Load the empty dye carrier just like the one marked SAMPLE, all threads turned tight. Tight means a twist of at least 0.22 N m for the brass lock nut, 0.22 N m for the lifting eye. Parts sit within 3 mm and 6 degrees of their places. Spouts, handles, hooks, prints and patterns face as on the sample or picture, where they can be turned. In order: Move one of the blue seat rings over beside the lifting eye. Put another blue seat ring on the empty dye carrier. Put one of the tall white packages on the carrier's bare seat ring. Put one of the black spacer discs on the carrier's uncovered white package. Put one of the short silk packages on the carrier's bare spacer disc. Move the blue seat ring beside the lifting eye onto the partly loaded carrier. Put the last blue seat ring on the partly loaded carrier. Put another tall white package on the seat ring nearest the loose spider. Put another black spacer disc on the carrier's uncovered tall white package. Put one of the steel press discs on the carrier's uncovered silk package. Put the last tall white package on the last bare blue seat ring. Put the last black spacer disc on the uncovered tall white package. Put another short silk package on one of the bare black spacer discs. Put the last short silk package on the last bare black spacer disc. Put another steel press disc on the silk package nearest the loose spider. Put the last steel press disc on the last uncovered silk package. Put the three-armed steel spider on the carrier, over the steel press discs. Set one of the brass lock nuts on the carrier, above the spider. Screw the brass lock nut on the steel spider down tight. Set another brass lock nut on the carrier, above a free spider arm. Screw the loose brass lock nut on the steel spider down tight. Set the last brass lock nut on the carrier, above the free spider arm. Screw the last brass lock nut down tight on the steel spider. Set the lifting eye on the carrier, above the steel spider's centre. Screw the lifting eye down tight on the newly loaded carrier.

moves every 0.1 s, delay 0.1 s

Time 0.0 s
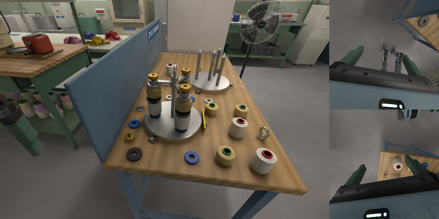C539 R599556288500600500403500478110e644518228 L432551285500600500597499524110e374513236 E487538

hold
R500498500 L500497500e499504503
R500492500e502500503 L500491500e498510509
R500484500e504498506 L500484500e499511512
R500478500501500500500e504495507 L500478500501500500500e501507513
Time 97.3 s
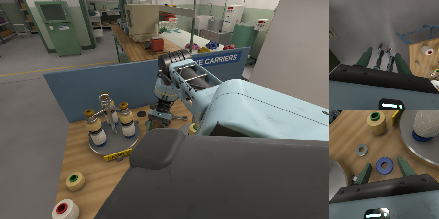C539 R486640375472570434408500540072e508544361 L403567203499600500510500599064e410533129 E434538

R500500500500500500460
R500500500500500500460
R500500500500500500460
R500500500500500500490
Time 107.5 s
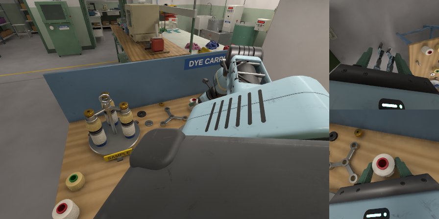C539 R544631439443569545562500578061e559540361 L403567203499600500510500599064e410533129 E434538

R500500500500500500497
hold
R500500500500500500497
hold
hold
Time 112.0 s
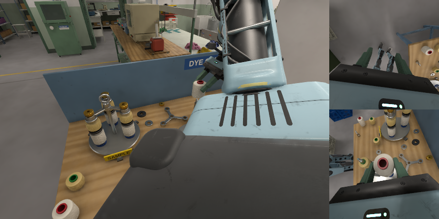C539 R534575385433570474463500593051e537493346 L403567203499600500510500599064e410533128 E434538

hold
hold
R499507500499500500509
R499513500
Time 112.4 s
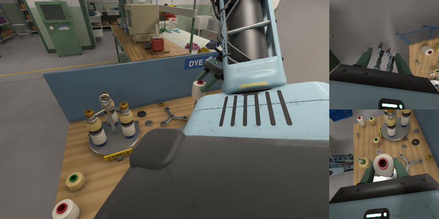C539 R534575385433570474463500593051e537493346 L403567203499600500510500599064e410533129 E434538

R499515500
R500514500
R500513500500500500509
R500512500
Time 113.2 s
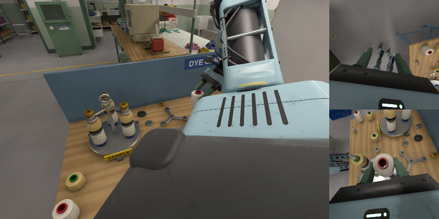C539 R534589386433570473463500593051e539499351 L403567203499600500510500599064e410533129 E434538

R500538500500500500509
R500540500500500499509
R500540500
R500539500
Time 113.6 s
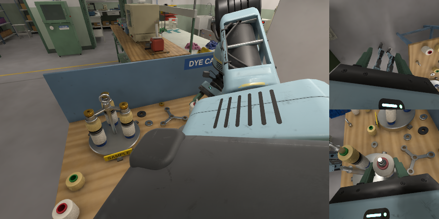C539 R534605385433570473463500593051e543508356 L403567203499600500510500599064e410533128 E434538

R500535500
R500529500
R500520499
R500512500500500500500
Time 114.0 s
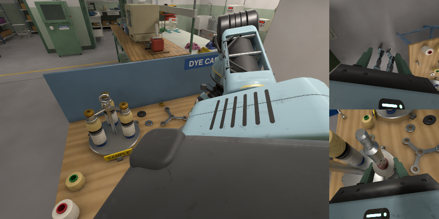C539 R534619385433570473463500593051e547519359 L403567203499600500510500599064e410533128 E434538

R500505500
hold
hold
R500500499500500500518
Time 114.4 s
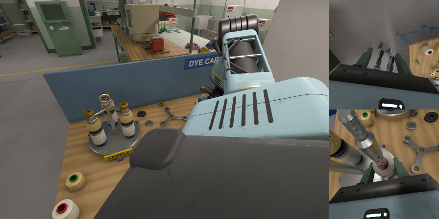C539 R534621385433570473463500593051e549521360 L403567203499600500510500599064e410533129 E434538

hold
R500500500
hold
hold
hold
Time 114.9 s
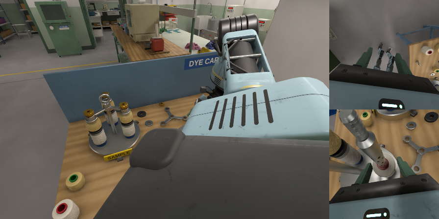C539 R534621385433570473463500593069e549521360 L403567203499600500510500599064e410533129 E434538

R500490500
R500479500500501500500
R498465501500505500500
R497456501500510499509
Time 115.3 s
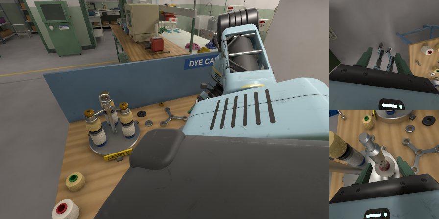C539 R534616385433570474464500593069e547518359 L403567203499600500510500599064e410533128 E434538

R495454501501514497500
R492458501501517496500
R484465501500519497500
R475472502499519497500
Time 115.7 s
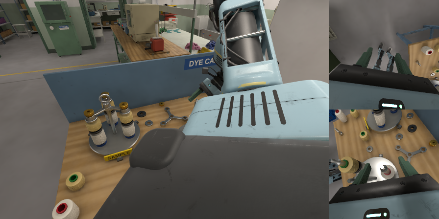C539 R531597386432573490486500599078e539501352 L403567203499600500510500599064e410533129 E434538

R467484506499518497500
R463495509500518496500e481482484
R462505512500519496500e494486487
R463510515499519497500e505491491
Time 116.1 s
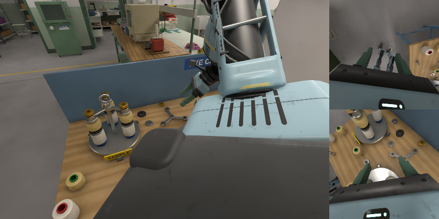C539 R516591389436576509514500599078e530490343 L403567203499600500510500599064e410533129 E434538

R465513516499518497500e509498497
R466514518499518497500e511501502
R467515519499519496500e513506507
R469517520499519496500e515512511
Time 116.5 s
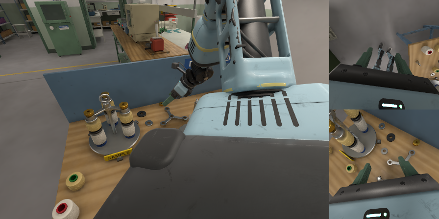C539 R501597396444579525541501591078e532488341 L403567203499600500510500599064e410533129 E434538

R470517520498519497500e513517515
R470516521498519497500e502519516
R472516522498519497500e475516513
R473519522498519497500
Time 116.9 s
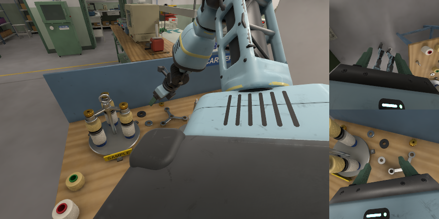C539 R487604405456582537565501576078e536495347 L403567203499600500510500599064e410533129 E434538

R472519523498518497500
R472520523498518497500
R474520524498519498500
R475521524498518498500
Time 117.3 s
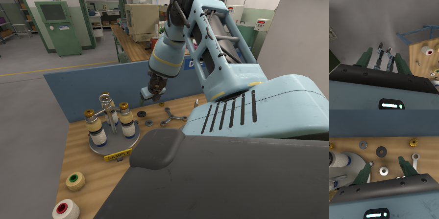C539 R476613414471585544583500555078e517502351 L403567203499600500510500599064e410533129 E434538

R474524524498515499500e481537513
R475527523499511499500
R485526517499506500500
R493520508500502500500
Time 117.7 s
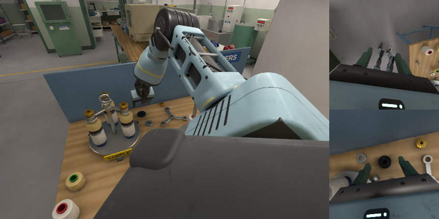C539 R464625424482587546593500537078e506521356 L403567203499600500510500599064e410533128 E434538

R499510502
hold
hold
hold
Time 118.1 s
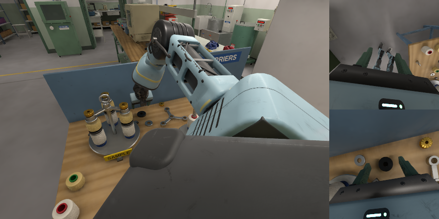C539 R464628425482587546593500537078e505524357 L403567203499600500510500599064e410533129 E434538

hold
R500509501
R499518501
R499525501
R498526501
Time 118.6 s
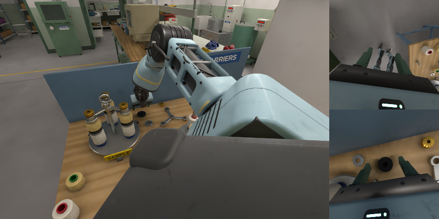C539 R464631425482587546593500537078e503527357 L403567203499600500510500599064e410533129 E434538

R500522501
R500514500
R500507500
hold
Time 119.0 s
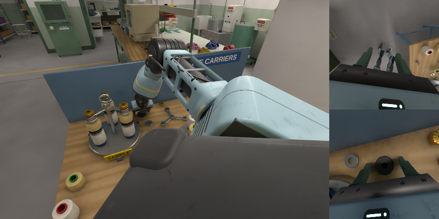C539 R463640425482587546593500537078e501534358 L403567203499600500510500599064e410533129 E434538

R500500500
R500499500500500500460
R500500500500500500460
R500500500500500500460
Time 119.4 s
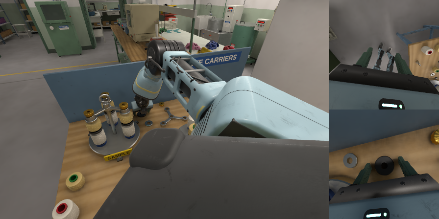C539 R463641425482587546593500537069e501535358 L403567203499600500510500599064e410533129 E434538

R500500500500500500460
R500500500500500500490
R500500500500500500490
R500500500500500500490
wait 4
R502491499
R504481498500499500500
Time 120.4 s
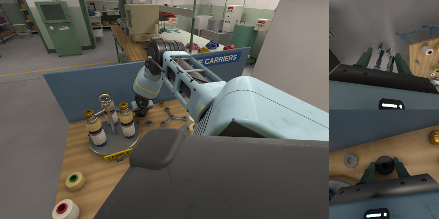C539 R463641425482587546593500537053e501535358 L403567203499600500510500599064e410533129 E434538

R511470493500496500500
R521466489500492500500
R525465486500487500500
R527469485500483500500
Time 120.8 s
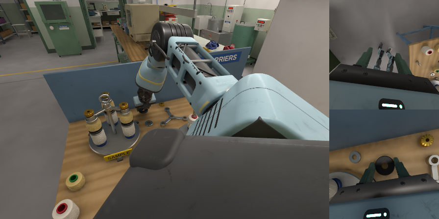C539 R468630423479586545590500543053e506522357 L403567203499600500510500599064e410533129 E434538

R526472485499482500500
R525474485499482500500
R523476485500483501500e568493498
R522478485500484501500e557495493
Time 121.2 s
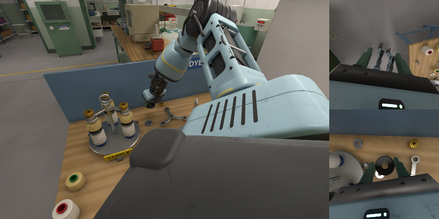C539 R480617417468587538577500564053e533512358 L403567203500600500510500599064e410533129 E434538

R522477486500485500500e553497490
R523477486500484500500e550499488
R524478486500484500500e545498485
R526477485500483500500e541497483
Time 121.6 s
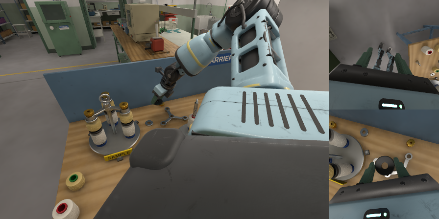C539 R491607411460587530560500580053e556510354 L403567203500600500510500599064e410533129 E434538

R528474484500482500500e540497480
R530473483500481500500
R531475482500481500500
R532475483501481500500
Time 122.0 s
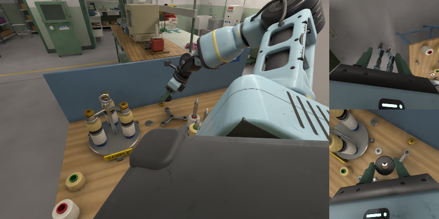C539 R503597403454587518538501593053e574509346 L403567203500600500510500599064e410533129 E434538

R533475484501481500500
R534476483500481500500
R535477483500482500500
R537479482500483499500
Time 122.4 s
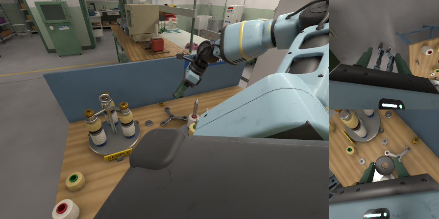C539 R517587395450586505511500599053e587511336 L403567203499600500510500599064e410533129 E434538

R537482482501485499500
R531492485500490500500
R523503489500495500500
R513512495
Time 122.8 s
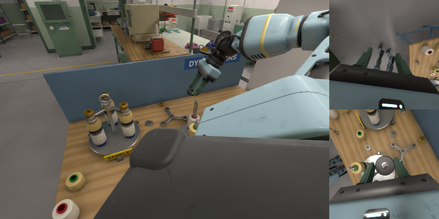C539 R531580388450586495490500600053e596512326 L403567203499600500510500599064e410533129 E434538

R505515499
R500511501
hold
R500500500
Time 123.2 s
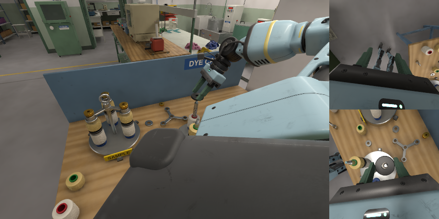C539 R535585386450586494488500599053e597513325 L403567203499600500510500599064e410533128 E434538

hold
hold
hold
R501506500
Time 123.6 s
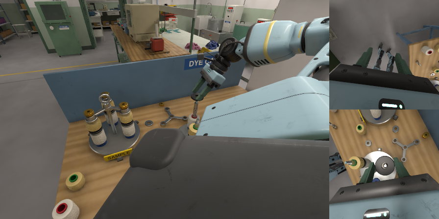C539 R535585386450586494489500599053e597513326 L403567203499600500510500599064e410533129 E434538

R501513500
R501515499
R500514500
R500514500
